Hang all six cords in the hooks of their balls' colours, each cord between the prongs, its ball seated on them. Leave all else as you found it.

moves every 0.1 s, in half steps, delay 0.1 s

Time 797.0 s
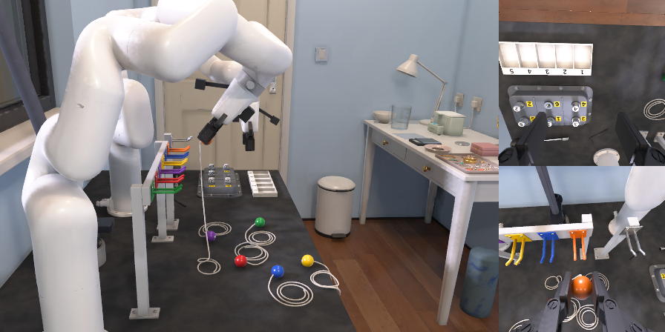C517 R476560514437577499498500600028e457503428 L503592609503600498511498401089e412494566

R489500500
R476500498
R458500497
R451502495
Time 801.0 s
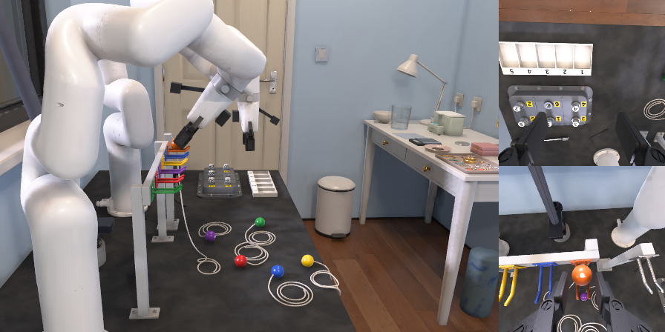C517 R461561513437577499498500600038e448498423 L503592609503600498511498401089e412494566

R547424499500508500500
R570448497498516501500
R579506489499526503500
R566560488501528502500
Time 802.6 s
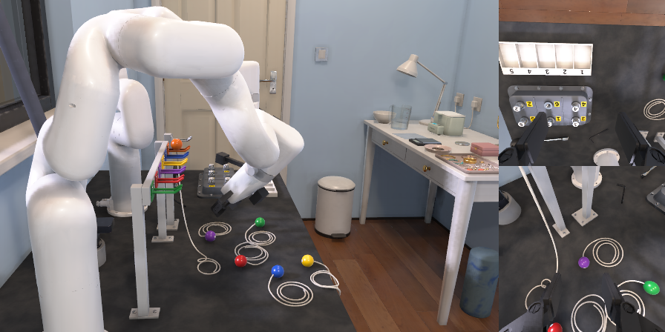C517 R488608508446576537556501583056e458502424 L503591609503600498511498401089e412494566

R488536509
R491516505
R499506503
hold
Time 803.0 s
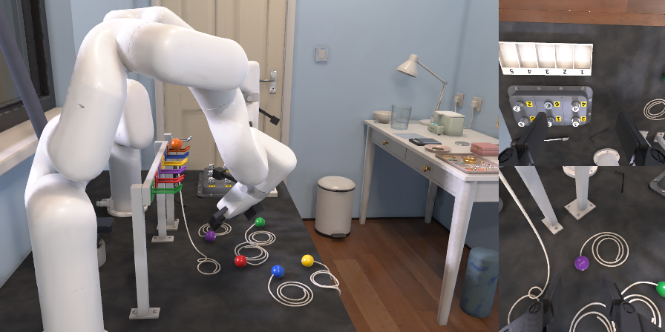C517 R486617509448576539560500580056e460504426 L503591609503600498511498401089e412494566

hold
hold
R493510505
R485522510
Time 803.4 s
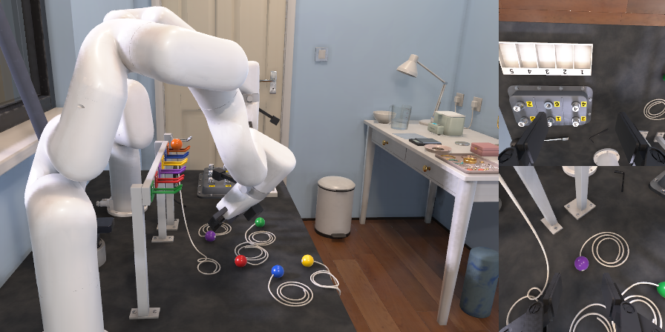C517 R486618510449576539560499580056e461504427 L503591609503600498511498401089e412494566

R470538518
R468542523
R471542524
R477536519500500500466
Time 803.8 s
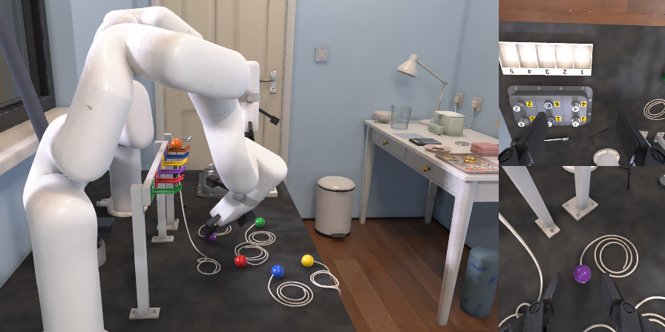C517 R481625513448576539560500580056e463506429 L503591609503600498511498401089e412494566

R486524514
R490512508
R497504503500502500500
hold
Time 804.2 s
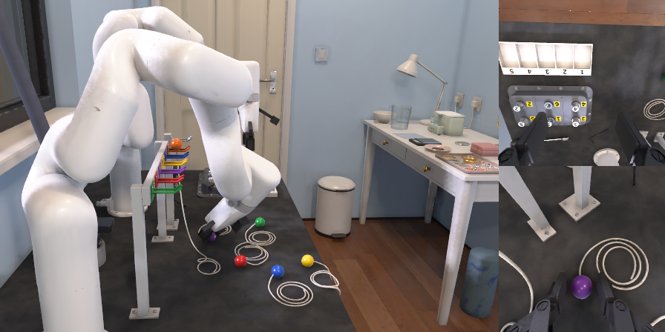C517 R478629516448576539560500580041e465508432 L503591609503600498511498401089e412494566

hold
hold
hold
hold
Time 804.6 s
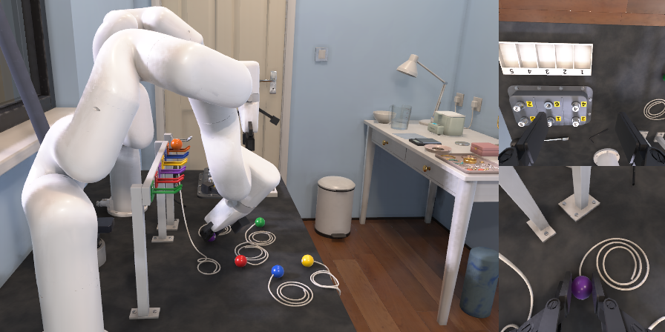C517 R478629516448576539560500580028e465509432 L503592609503600498511498401089e412494566

R502500499500500500490
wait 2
R501492497
R502480495
R510450488500498500500
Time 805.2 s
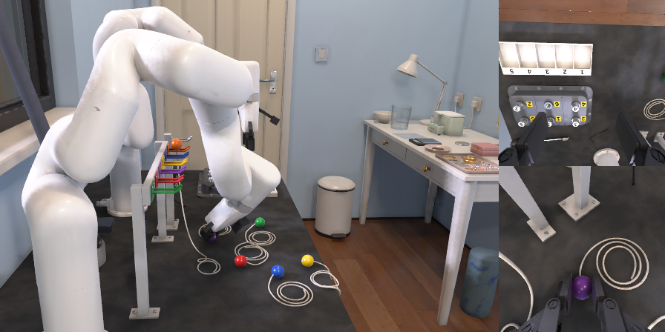C517 R478629515448576539560500580028e464508432 L503592609503600498511498401089e412494566

R516424479500494500500
R521402464499488498500
R513400450498480501500
R513396439498474501500
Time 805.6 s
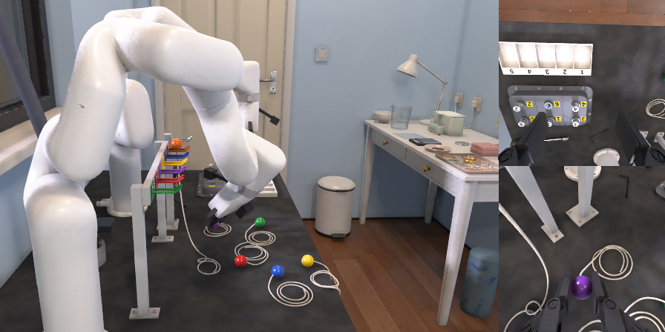C517 R481615512447576538557499582028e458503426 L503592609503600498511497401089e412494566

R514398435498472501500
R513400433498472501500
R512402429498472501500
R509402428498472501500
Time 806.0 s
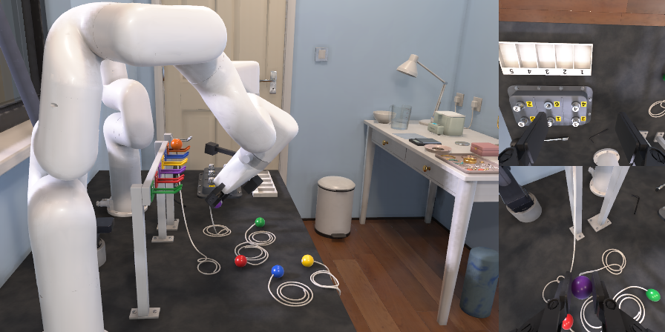C517 R483593497442577526541500591028e448497417 L503592609503600498511497401089e412494566

R510402426498474501500
R506406425498472501500
R504406426498472501500
R498412428498472501500
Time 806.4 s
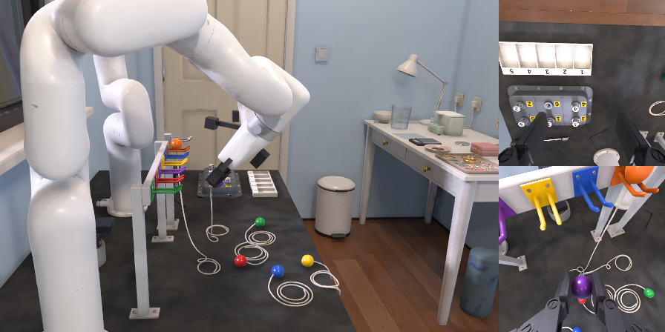C517 R485576485439578517526499596028e443495413 L503592609503600498511497401089e412494566

R494422432498476501500
R483442444498482501500
R476466460498488501500
R479486478
